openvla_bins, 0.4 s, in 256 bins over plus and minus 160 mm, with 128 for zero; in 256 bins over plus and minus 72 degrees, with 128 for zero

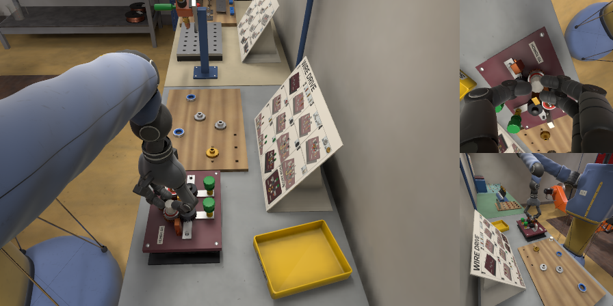R -147 127 755, -1 71 71, -88 -35 34, 13, tips 0 -19 158, 15 16 160, -15 17 160. Base. Camera 730, 1 -71 -71

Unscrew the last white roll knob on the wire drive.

128 128 128 129 77 77 0 128 130 128 128 127 128 128 127 128 128 128 128
